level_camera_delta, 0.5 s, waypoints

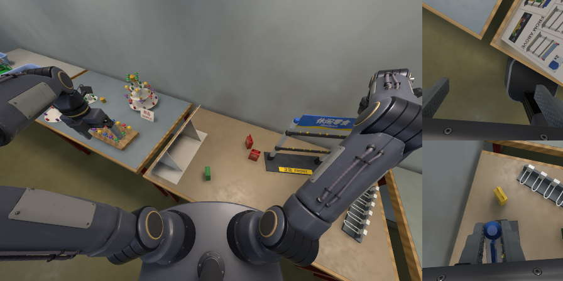R 679 454 410, 48 88 -5, -11 0 -99, 21. L -410 429 327, 0 100 0, 100 0 0, 110. Base. Head 0 54. Camera 830, 0 81 58, 100 0 0

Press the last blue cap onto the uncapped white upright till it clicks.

R500495500500500501479 L501499500 B500500500 E500500
